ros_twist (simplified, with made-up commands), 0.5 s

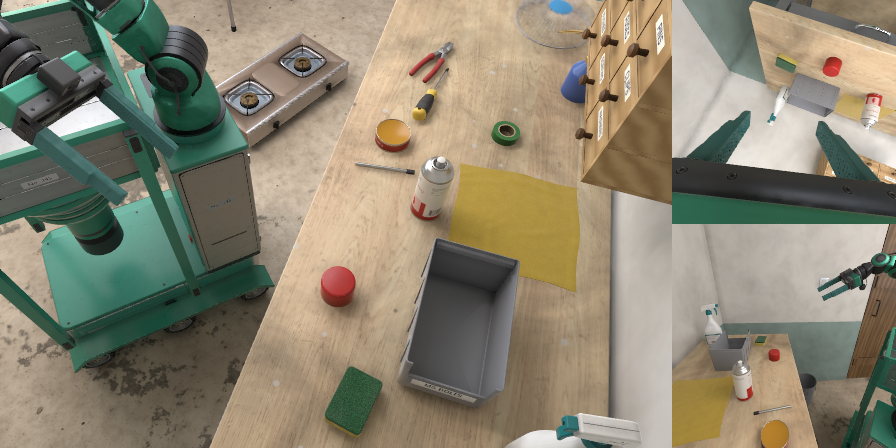R 103 -575 348, 46 -73 -50, 73 64 -25, 102. Camera 113 -1061 880, 28 47 -84, 88 -46 4

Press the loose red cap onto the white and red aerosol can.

twist: {linear: {x: 0.165, y: -0.046, z: -0.111}, angular: {x: -0.32, y: 1.38, z: 0.88}}
gripper: {position: 0.102}
